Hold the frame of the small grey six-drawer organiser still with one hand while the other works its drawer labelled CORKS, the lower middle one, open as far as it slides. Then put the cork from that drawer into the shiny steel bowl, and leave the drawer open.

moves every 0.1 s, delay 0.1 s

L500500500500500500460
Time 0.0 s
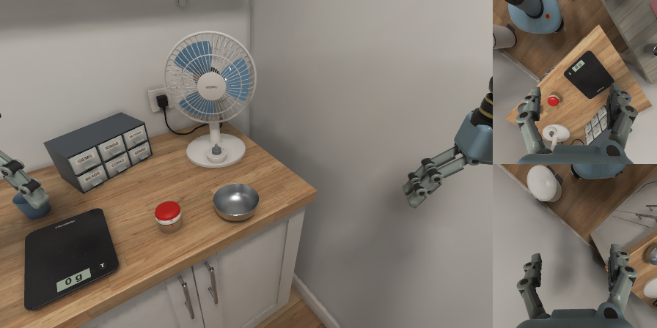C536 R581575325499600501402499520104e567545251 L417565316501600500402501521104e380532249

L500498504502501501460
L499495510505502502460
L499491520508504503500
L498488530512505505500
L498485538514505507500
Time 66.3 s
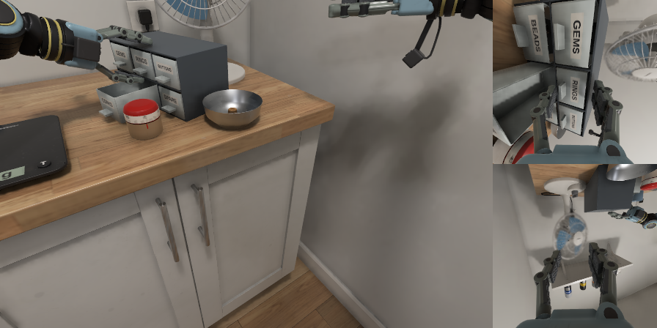C536 R542510386419511558442500418050e573519276 L447538392561538570525407528063e406537276

hold
L500500499500500500460
L500500499500500500460
L500499499500500500460
L500500499500500500460
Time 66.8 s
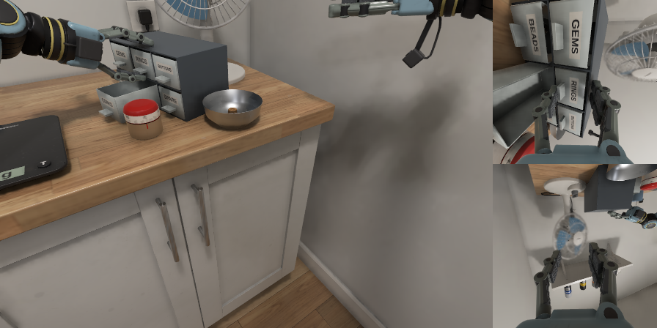C536 R542510386419511557442500418050e573519276 L448538393561537570525407528056e406537276

L500500499499500501490
L500501499499500501490
L499501499499500501490
hold
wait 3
L498497500499499501500
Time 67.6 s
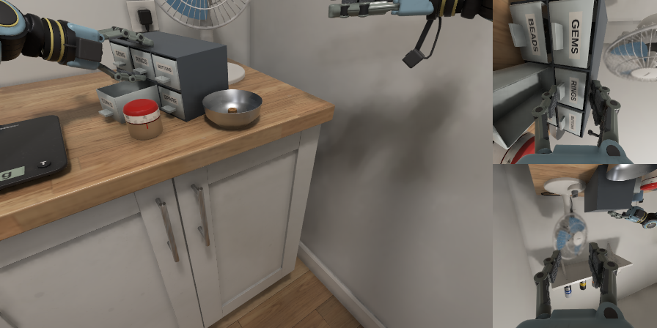C536 R542510386419511557442500418050e573519276 L448538393561536570524407527055e406537276

L496494499499498501500
L489494499499494501500
L483495499500489500500
L479497499500486500500
L479498499500484500500
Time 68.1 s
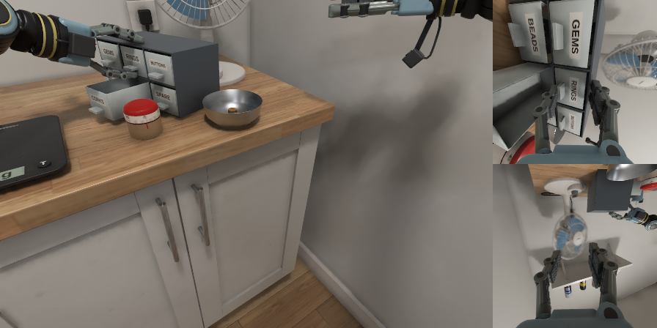C536 R542510386419511557442500418050e573519276 L442537393552538577521407531054e403537273

L480498500500483500500
L482499501500483500500
L483499502500483501500
L484499503500483501500
L485500504500483500500
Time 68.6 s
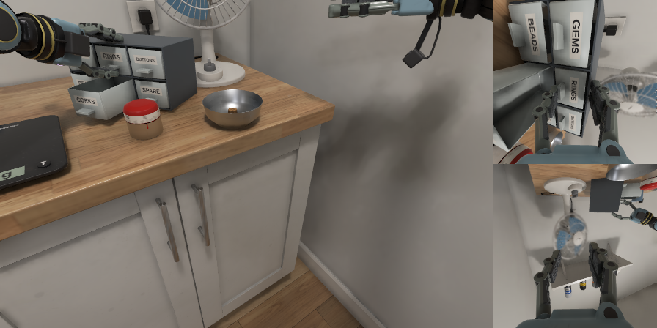C536 R542510386419511557442500418050e573519276 L431536393524538589510408537054e402540268

L487500505501482500500
L487500506500482500500
L487500507500482500500
L488500508499482501500
L488500508499482500500
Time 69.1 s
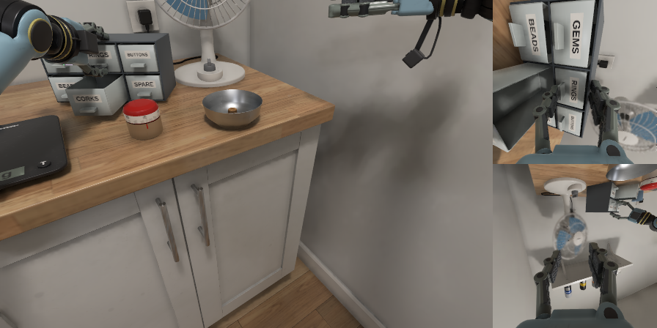C536 R542510386419511558442500418050e573519276 L423536397492537593497407537053e412543270

L488500509499482500500
L488500510499482500500
L488500511499482500500
L487501512499482500490
L487501512499482500500
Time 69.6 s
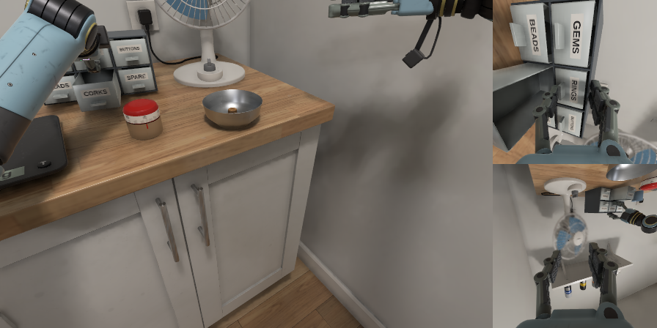C536 R542510386419511558442500418050e573519276 L416536403461537584484407533053e426542279

L487500512498483499500
L486500513498483499500
L486500513498483499500
L486500513499484499500
L486501512499486499500
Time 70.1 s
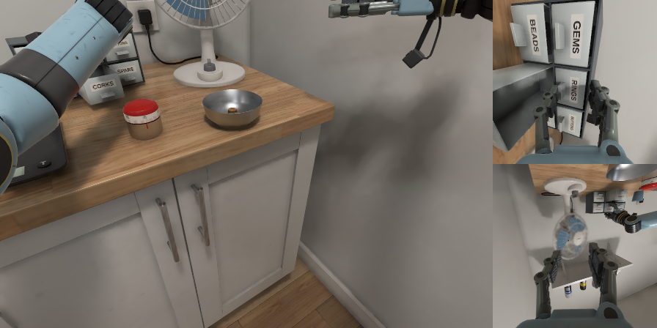C536 R542510386419511558442500418050e573519276 L408536410435536567475407526053e436531292

L487500511499488498500
L488500509498489498500
L493503506498493498500
L498506502499497498500
L500506499
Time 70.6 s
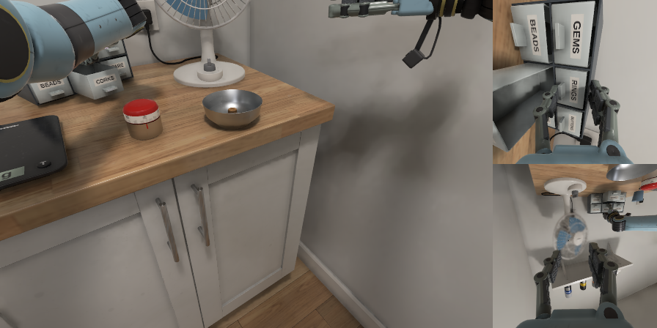C536 R542510386419511558442500418050e573519276 L402537416423535553471406520053e440511306

hold
hold
L500500500500500500500
hold
hold
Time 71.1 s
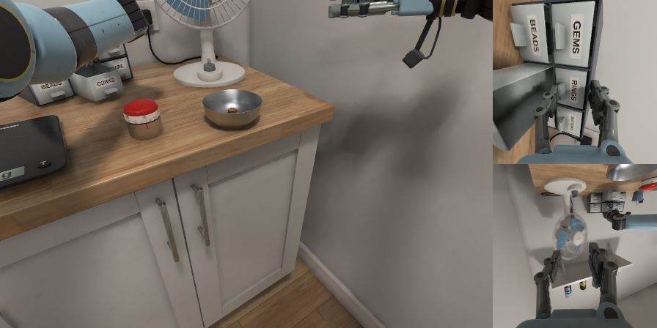C536 R542510386419511557442500418050e573519276 L402537416423534554472406519053e441511306

L500499499
hold
L500499499500500500500
hold
L500498500
hold
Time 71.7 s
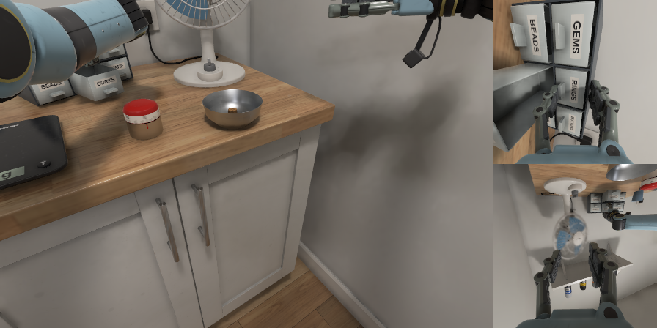C536 R542510386419511557442500418050e573519276 L402537416423534554472406519053e441511305

L500499500500500500515
L500502499499500498500
L500504499498499497500
L499502499498499498500
L500501499499500499500
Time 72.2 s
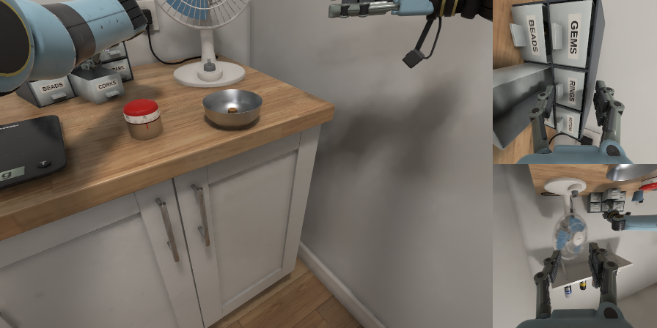C536 R542510386419511557442500418050e573519276 L402538416423537553470407521068e441510306

hold
L501500499
L506500495
L514500489
L519498483
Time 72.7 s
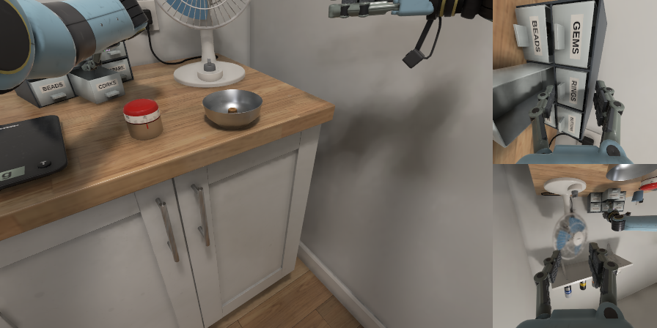C536 R542510386419511557442500418050e573519276 L403538415424538552469407522068e441511306

L520495480500500500460
L509496477499501499460
L496497474499501498460
L487498474499501498460
L485498476498501499462
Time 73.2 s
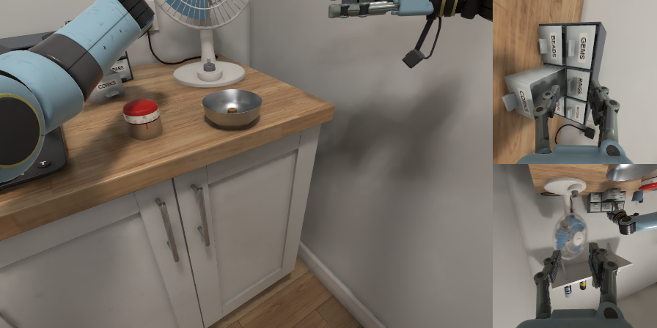C536 R542510386419511557442500418050e573519276 L409537404425540553467408523046e441527295

L484499478498500499500
L484499481499500499500
L486499485499500499500
L490499489
L495499494500500500500
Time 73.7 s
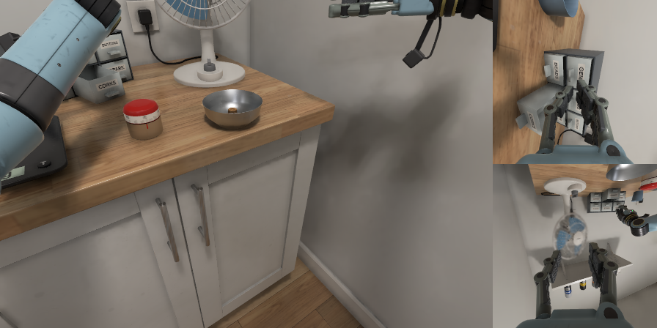C536 R542510386419511557442500418050e573519276 L401537393428544553465410526006e433536287

hold
hold
hold
L492501503
L485502507
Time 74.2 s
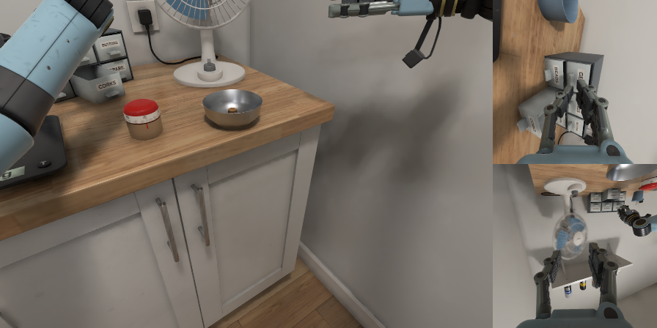C536 R542510386419511557442500418050e573519276 L400537392428544554465410526006e431537286

L483502508
L486502507
L490500505
L494500503
L496500502
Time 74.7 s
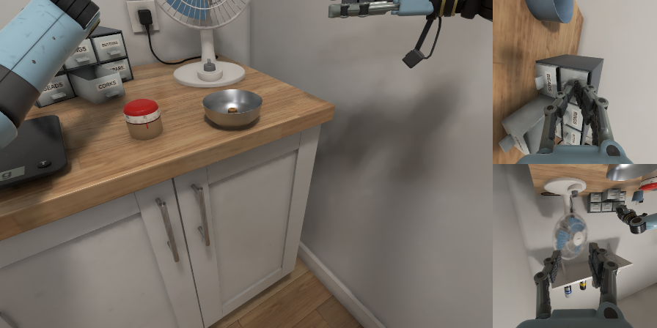C536 R542510386419511557442500418050e573519276 L392538396428544553465410526006e427534288

L497499502
L500499499
L505499496
L513500490
L519503486
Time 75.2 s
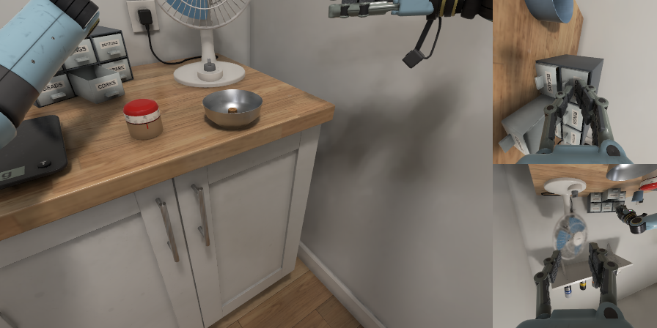C536 R542510386419511557442500418050e573519276 L393538395428544554465410526006e427534288

L515516488
L507529494
L501534499
L497531502
L491518505
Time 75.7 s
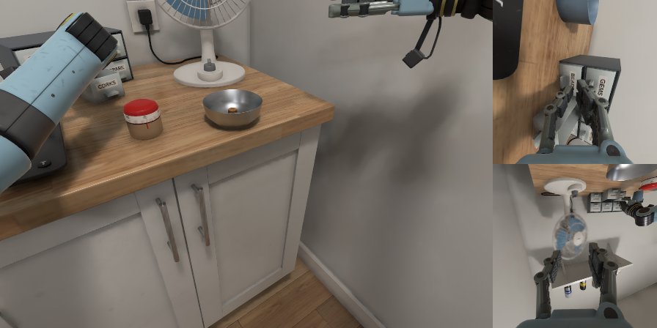C536 R542510386419511557442500418050e573519276 L398550391428544553465410526006e430539283

L487507508
L489501508
L493500505
L495499503
L495498503
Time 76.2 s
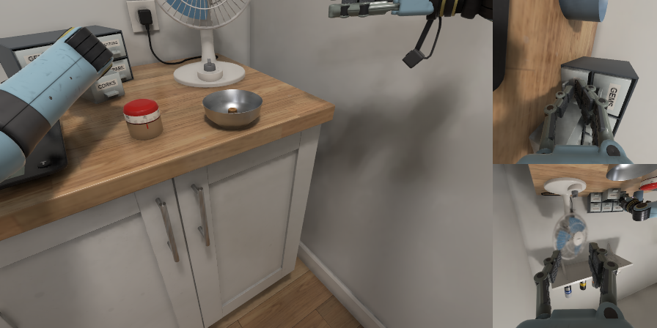C536 R542510386419511558442500418050e573519276 L393554395428544553465410526006e428537285

L495499503
hold
L503500497
L508499493
L510499492
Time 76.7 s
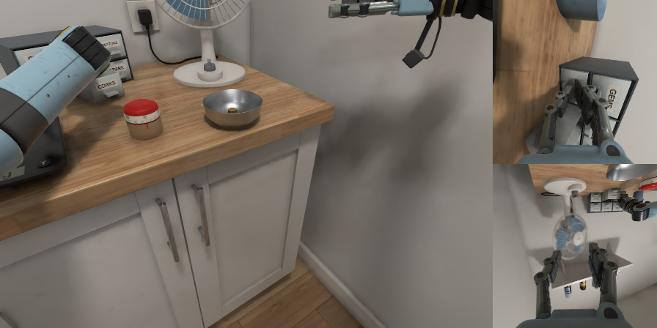C536 R542510386419511557442500418050e573519276 L393554395428544554465410526006e428536286

L509499493
L506500496
L502500498
hold
hold
L506494496
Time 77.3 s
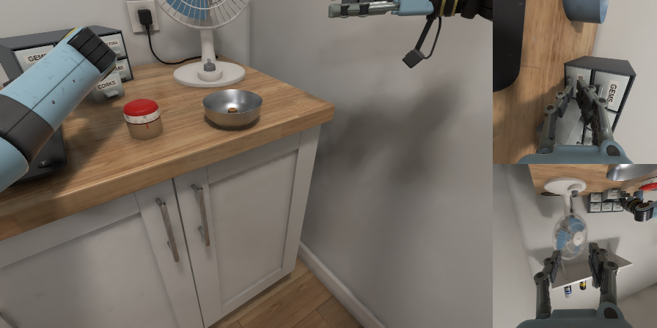C536 R542510386419511557442500418050e573519276 L396554393428544553465410526006e429539284

L512488491500500500540
L518481485500500500540
L522475481500500500540
L524470479500500500540
L523467478500500500540
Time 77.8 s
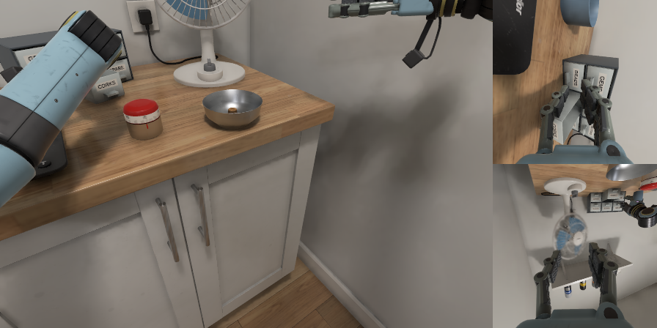C536 R542510386419511557442500418050e573519276 L403546387428544554465410526028e433542280

L523467477500500500538
L522467478
L519472481
L516477485
L511484489
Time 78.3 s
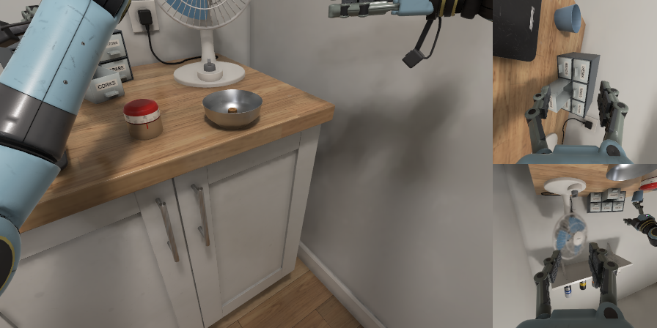C536 R542510386419511557442500418050e573519276 L415529375429544554465410526080e441544277

L506490493
hold
hold
hold
hold
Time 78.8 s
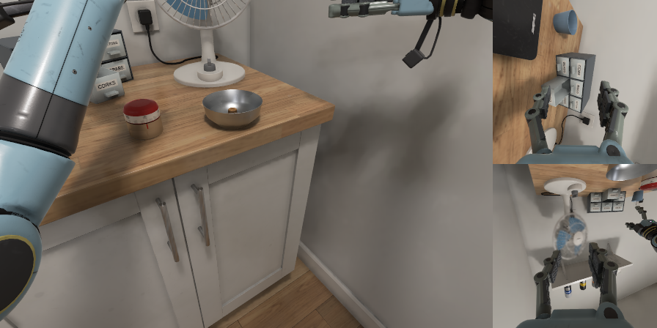C536 R542510386419511557442500418050e573519276 L418525372428544554465410526080e445544277

hold
hold
hold
hold
hold
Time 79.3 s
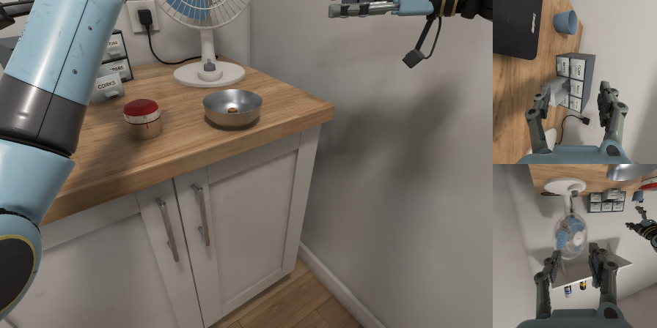C536 R542510386419511557442500418050e573519276 L418525372428544554465410526080e445544277

hold
hold
hold
hold
hold
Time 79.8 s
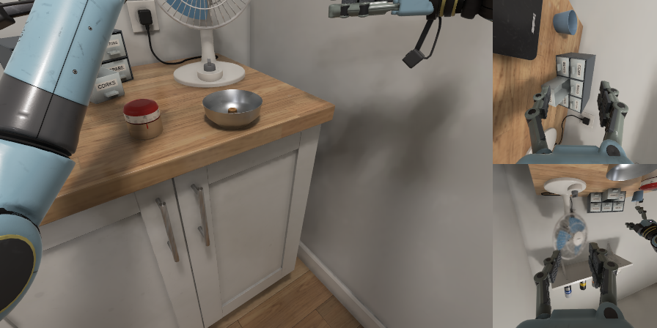C536 R542510386419511557442500418050e573519276 L418525372428544554465410526080e445544277

done
